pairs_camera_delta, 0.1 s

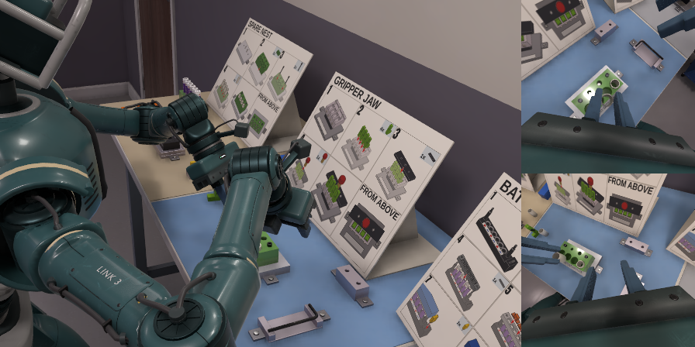R 49 87 991, 27 45 85, 89 22 -40, 45. L -36 69 1124, 48 87 9, -55 38 -74, 22. Base. Camera 692, 3 -89 -46

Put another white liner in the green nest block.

R: position x=+0 y=+0 z=+0 rotation rx=+0.0 ry=+0.0 rz=+0.0 | L: position x=+10 y=+13 z=-8 rotation rx=-0.1 ry=+0.6 rz=+0.3 grip=-21 | base forward=+0 left=+0 turn_left=+0.0
